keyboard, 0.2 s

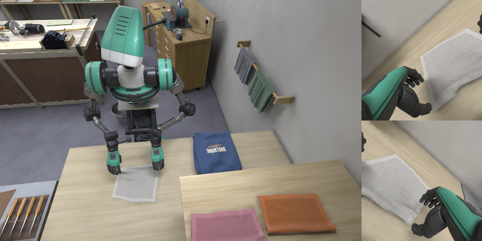R -363 1056 493, -1 100 1, 11 2 -99, 56, tips 15 11 124, 21 82 125, 4 83 125, -13 83 122, -28 85 110. L -136 1053 519, 0 100 1, -12 -1 99, 56, tips 14 -11 124, 21 -82 125, 4 -82 125, -13 -83 121, -28 -85 109. Base. Camera 1126, 2 77 64, 100 -2 0

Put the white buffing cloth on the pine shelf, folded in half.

R> r4 s3 L> d1 r4 s3 x1
